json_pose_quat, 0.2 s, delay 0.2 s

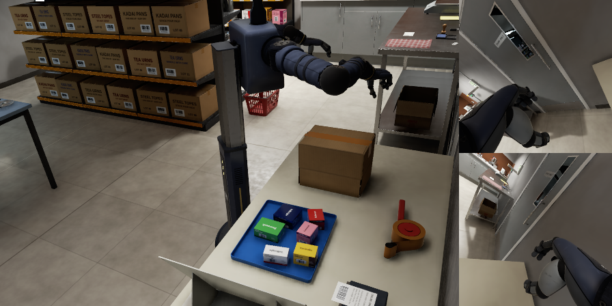R 479 -274 1160, 33 9 -94, 91 24 34, 50, tips 15 14 124, 24 79 125, 7 79 125, -10 41 66, -22 39 60. L 480 267 1162, 33 -10 -94, -91 24 -34, 70, tips 15 -4 124, 21 -90 125, 4 -89 125, -13 -90 122, -28 -91 108. Base. Camera -472 -1603 1786, 18 85 -49, 96 -26 -9
{"right": {"position": [0.479, -0.274, 1.160], "rotation": [0.105, 0.602, 0.780, 0.138], "gripper": 0.050, "thumb": [0.015, 0.014, 0.124], "index": [0.024, 0.079, 0.125], "middle": [0.007, 0.079, 0.125], "ring": [-0.010, 0.041, 0.066], "little": [-0.022, 0.039, 0.060]}, "left": {"position": [0.480, 0.267, 1.162], "rotation": [0.103, -0.600, 0.781, -0.140], "gripper": 0.070, "thumb": [0.015, -0.004, 0.124], "index": [0.021, -0.090, 0.125], "middle": [0.004, -0.089, 0.125], "ring": [-0.013, -0.090, 0.122], "little": [-0.028, -0.091, 0.108]}, "base": [0.000, 0.000, 0.000]}

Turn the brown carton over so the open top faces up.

{"right": {"position": [0.479, -0.274, 1.161], "ring": [-0.010, 0.041, 0.067]}, "left": {"position": [0.479, 0.267, 1.162], "rotation": [0.103, -0.601, 0.780, -0.140], "little": [-0.028, -0.091, 0.109]}, "base": [-0.004, 0.000, -0.248]}
